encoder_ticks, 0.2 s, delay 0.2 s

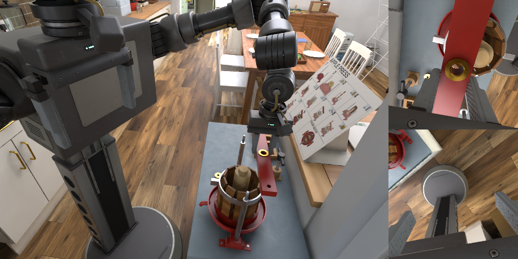R joints 143 31 -90 125 -84 53 -172, 341 -183 1316, 0 0 -100, 0 -100 0, 110. L joints 113 24 -115 105 -70 16 -76, 519 185 1063, 1 0 -100, -91 -41 -1, 36. Torso joints 801. Base. Camera 607 -345 1502, -42 68 -60, 85 53 1
3678,2397,1030,3475,1095,2654,94,110,3332,2318,743,3243,1252,2227,1184,36,801,0,0,2048

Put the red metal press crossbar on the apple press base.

3678,2396,1029,3475,1095,2653,93,110,3347,2308,750,3343,1276,2213,1292,0,801,0,0,2048
